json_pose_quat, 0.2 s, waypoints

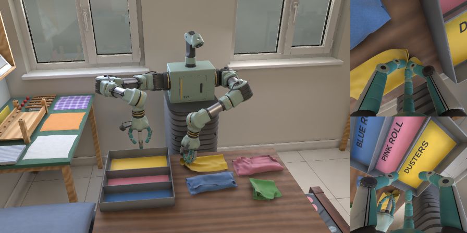R 495 -337 188, 0 0 -100, -100 1 0, 50, tips 0 -33 146, 29 16 147, -28 17 147. L 485 -106 49, 0 -19 -98, -1 -98 19, 4, tips 0 3 147, 11 -7 147, -12 -7 147. Base. Camera 1727 -331 973, -88 12 -47, 14 99 -2
{"right": {"position": [0.495, -0.337, 0.188], "rotation": [0.001, -0.704, 0.710, 0.001], "gripper": 0.050, "thumb": [0.000, -0.033, 0.146], "index": [0.029, 0.016, 0.147], "middle": [-0.028, 0.017, 0.147]}, "left": {"position": [0.485, -0.106, 0.049], "rotation": [0.095, 0.995, -0.005, 0.001], "gripper": 0.004, "thumb": [0.000, 0.003, 0.147], "index": [0.011, -0.007, 0.147], "middle": [-0.012, -0.007, 0.147]}, "base": [0.000, 0.000, 0.000]}

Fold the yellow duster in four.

{"right": {"rotation": [0.001, -0.704, 0.710, 0.000], "index": [0.029, 0.017, 0.147]}, "left": {"position": [0.484, -0.097, 0.062], "rotation": [0.166, 0.986, -0.004, -0.002], "gripper": 0.000, "thumb": [0.000, -0.011, 0.139], "index": [-0.005, 0.003, 0.137], "middle": [0.005, 0.003, 0.137]}}
